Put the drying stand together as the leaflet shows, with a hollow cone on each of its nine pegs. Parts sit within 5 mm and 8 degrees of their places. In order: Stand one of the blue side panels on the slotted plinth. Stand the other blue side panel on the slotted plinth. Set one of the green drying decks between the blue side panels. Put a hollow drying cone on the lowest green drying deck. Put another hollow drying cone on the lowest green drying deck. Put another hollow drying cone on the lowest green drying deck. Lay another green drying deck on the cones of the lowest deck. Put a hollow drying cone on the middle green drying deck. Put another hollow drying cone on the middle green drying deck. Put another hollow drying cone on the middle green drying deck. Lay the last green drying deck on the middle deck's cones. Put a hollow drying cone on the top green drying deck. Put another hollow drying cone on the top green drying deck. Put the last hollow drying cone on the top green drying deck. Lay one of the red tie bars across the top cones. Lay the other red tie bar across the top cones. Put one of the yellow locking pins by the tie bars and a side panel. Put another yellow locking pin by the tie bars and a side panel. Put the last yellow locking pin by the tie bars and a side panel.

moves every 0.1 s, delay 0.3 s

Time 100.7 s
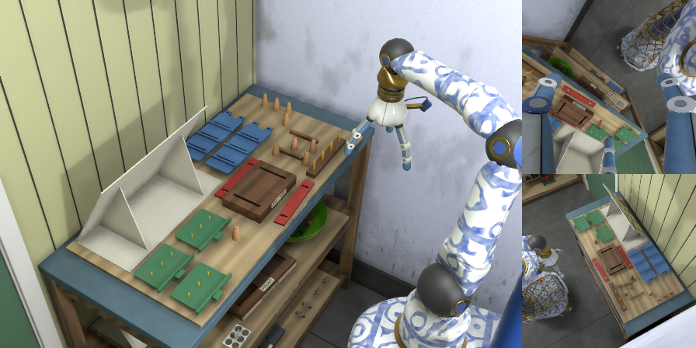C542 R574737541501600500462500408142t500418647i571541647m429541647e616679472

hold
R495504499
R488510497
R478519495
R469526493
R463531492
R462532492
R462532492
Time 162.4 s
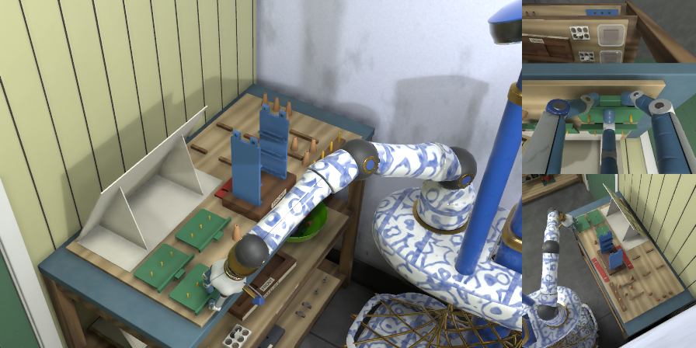C542 R473813492463589525415479452022t500477646i522513646m492505647e557732525

hold
Rt500508497i491494496m510494494
Rt500509496i489493495m511493493
R500497500t500511496i488492495m512492492
R500490500t500509497i490494496m510494494
R504482504t500507498i492495497m508495495
R510477510t500507497
R519478518
R529483527t500508497m509494495
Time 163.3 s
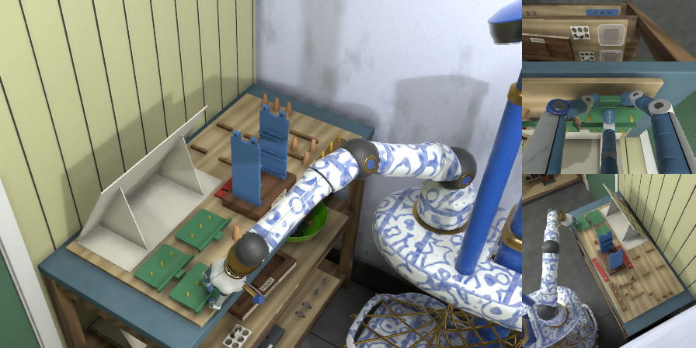C542 R473811492463589525415479451022t500478646i522513646m492505646e557732525

R536487533t500509497i490494496m510493494
R538488535t500510496i489493495m512493493
R538489535i488492495m512492492
R538489535
R538489535
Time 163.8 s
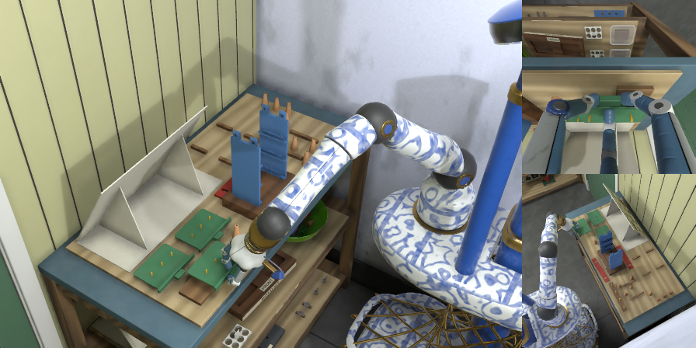C542 R488801506462589525416478451022t500478646i522513646m492505646e569709537

R538489536
R536493537
R532499539
R530504541
R529507543
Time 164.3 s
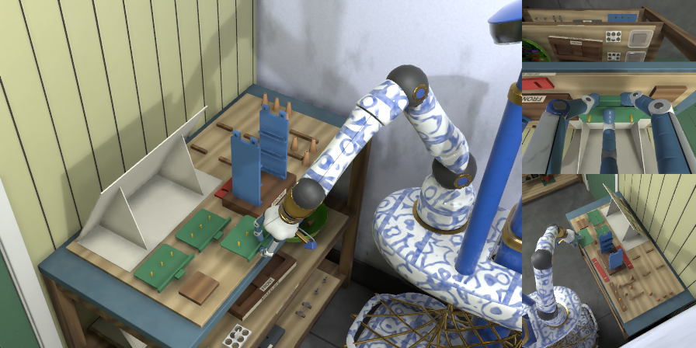C542 R506796522462589525416478451022t500478646i522513646m492505646e583695545

R529508543
R528509544
R529508544i489493495m510493493
R529508543t500507497i492495496m507495495
R525507538501501500500t500508497i491495496m508494495
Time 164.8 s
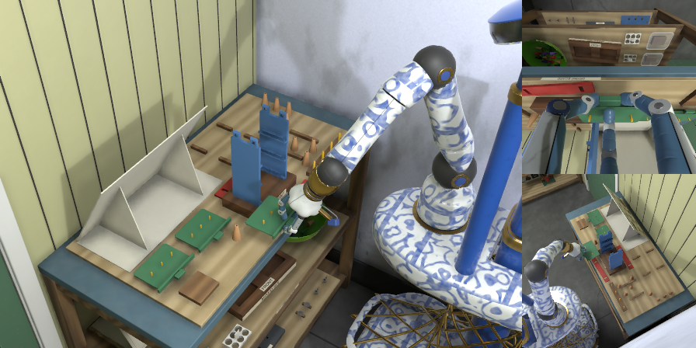C542 R523800546463589525415478452022t500478646i522513646m492505646e600686553

R520506530t500507497i492495497m507495496
R513504519t500508496i491494496m509494494
Rt500507497i492495497m508495495
R501500502
hold
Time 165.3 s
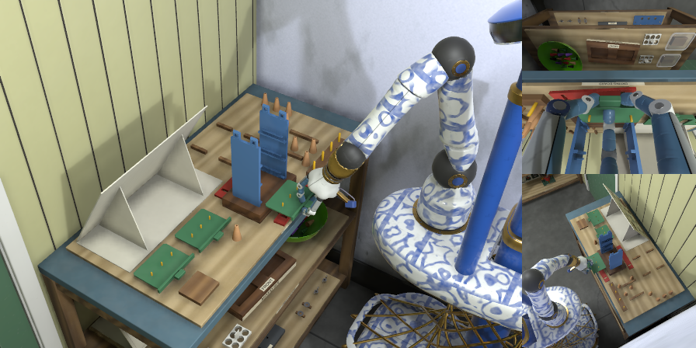C542 R535803563463589525415478452022t500478646i522513646m492505646e609684556

hold
hold
R498500502500500499500
R495499505499501499500
R492499507499501499500
R490499507
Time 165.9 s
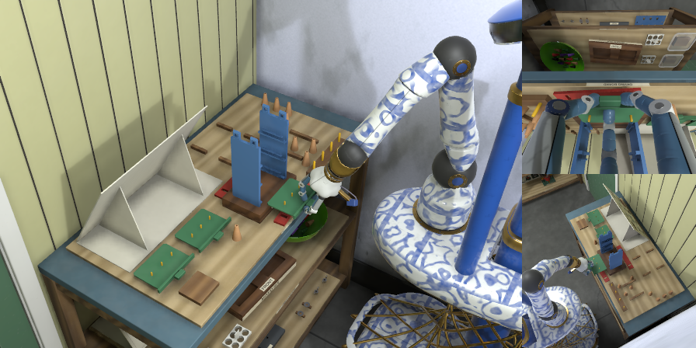C542 R535803564463590525415479452022t500478646i522513646m492505646e609684557

R491500507500500499500
R492501506
R494502504
R494502503500500501500
R492501505i492494496m507495496
